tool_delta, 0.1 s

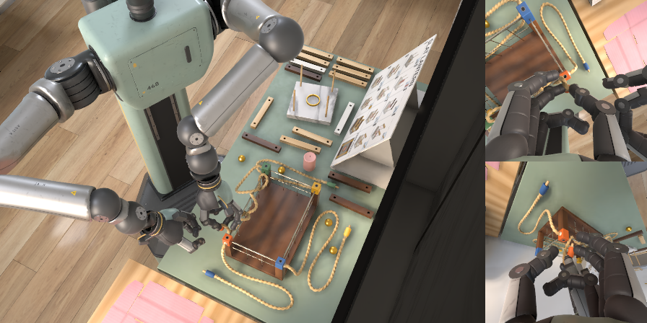R -194 1257 556, 54 82 18, -32 0 95, 23, tips 0 -21 145, 23 24 147, 0 19 147, -23 -21 97. L -129 1254 584, 12 95 -28, -88 -2 -47, 3, tips 0 13 146, 23 -20 147, 0 -8 146, -23 22 98. Base. Camera 1442, -5 85 52, 100 6 0

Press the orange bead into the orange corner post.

R500500500500500500499t500500500i500500500m500501500r500500500 L503500506503509501497t500496499i500500500m500504499r500500501 B500500500
